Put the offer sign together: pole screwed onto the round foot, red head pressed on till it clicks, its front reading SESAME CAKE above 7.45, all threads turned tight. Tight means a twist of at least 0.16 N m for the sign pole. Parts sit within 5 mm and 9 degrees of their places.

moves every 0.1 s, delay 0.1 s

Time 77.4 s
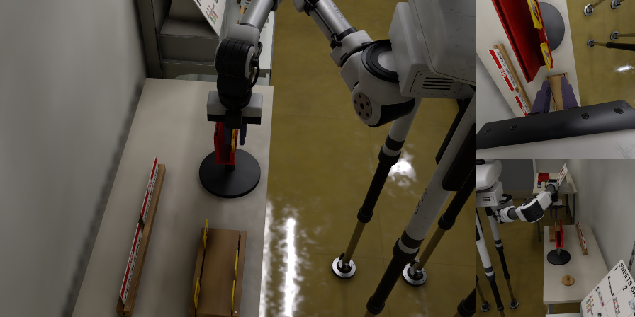C550 R505705434500600501599500489020e537651518

R499515449
R500514449e458513458
R499514449e459518456
R499516448
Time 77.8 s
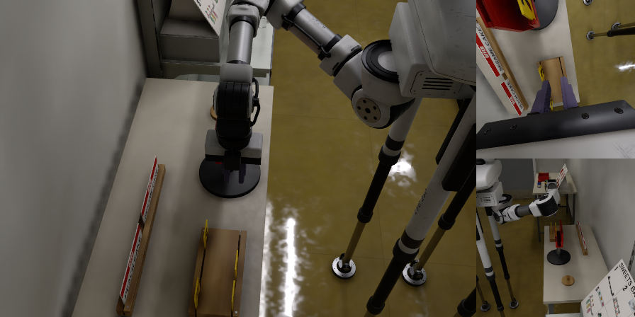C550 R504711412500600501599500490020e519653501

R499515448
R500515449
R499516449
R499521452499499500500
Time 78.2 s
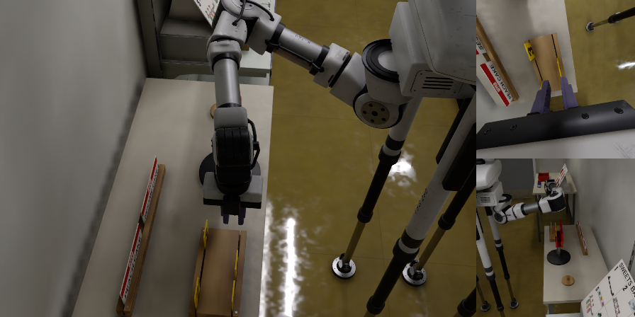C550 R504718390500600501599500489020e506656480

R499529456
R499537466
R499542477
R499539488
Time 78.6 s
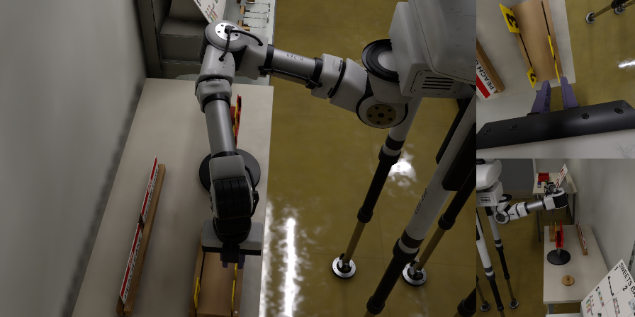C550 R503730372500600501600500490020e499662461

R499530495
R500519499
R500508500
hold
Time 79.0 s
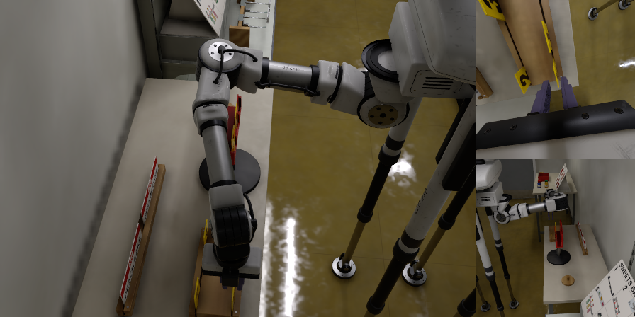C550 R503743368500600500600500490020e497668457

hold
hold
R500508500500500501500
R500515499499501501500
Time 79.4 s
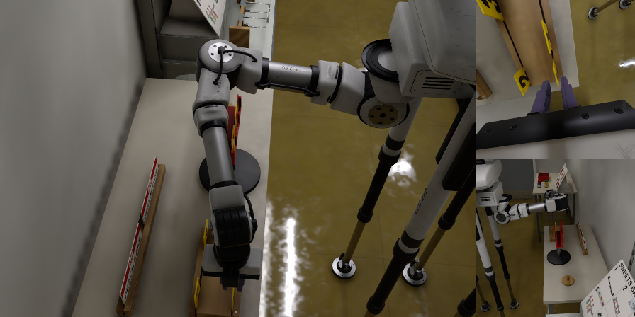C550 R503744368500600500600500490020e497668457

R500519499499501501500
R500519500
R501517500
R501514500
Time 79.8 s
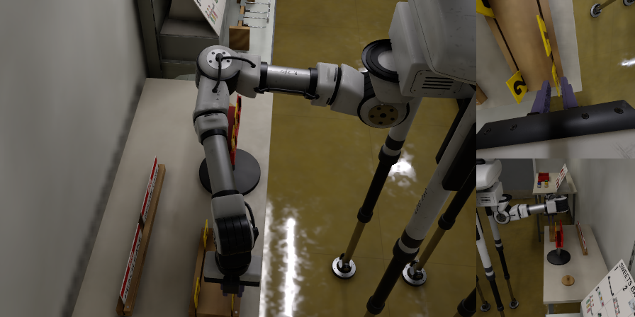C550 R503752368499600499599501489020e497672456

R500508500
hold
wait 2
R500500500500500500480
hold
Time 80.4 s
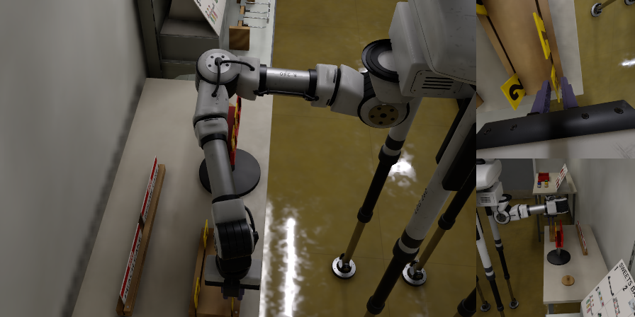C550 R503754368498600499599501489020e496674456

hold
hold
hold
hold
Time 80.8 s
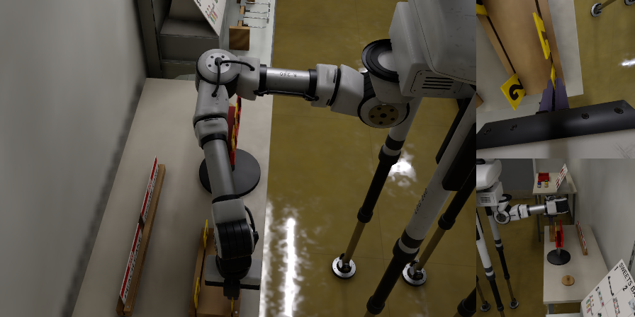C550 R503754368499600499599501490002e496674456

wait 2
R500489500
R499477500
R499463502
R499454506
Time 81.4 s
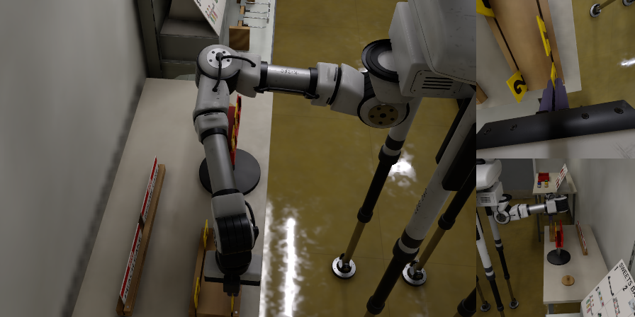C550 R503748368498600499599501489002e497671456

R500449513
R501450520
R501454529
R501459536e513484537
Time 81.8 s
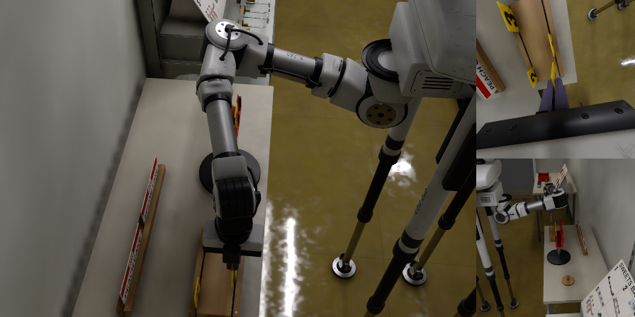C550 R503727375498600499599502489002e500660463

R500466542
R500471547
R501474549
R502475550
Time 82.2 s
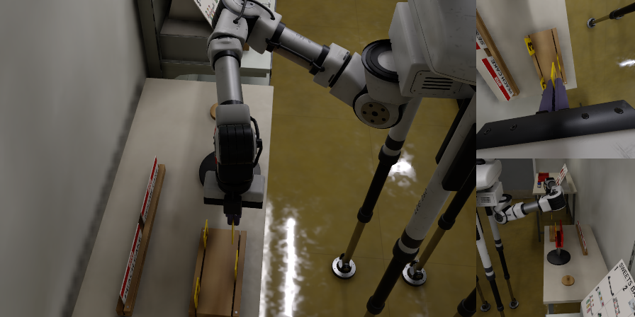C550 R504712393498600499599502489002e507654481

R501475550501500499500
R501475550
R501475549
R501475549
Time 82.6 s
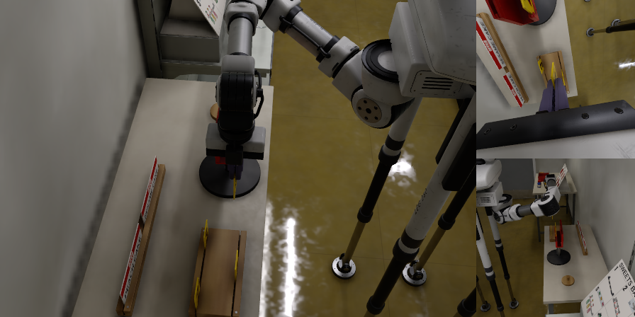C550 R505702414499600499599501489002e519652501

R501475550
R501475550
R500476550
R500477551e543496527
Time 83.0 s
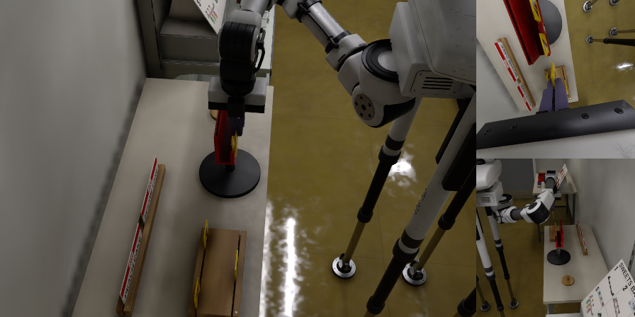C550 R506691435499600499599501490002e534654517

R501480552e548493525
R501483553e552490521
R500490554e549497519
R500496555501500499500e549497516
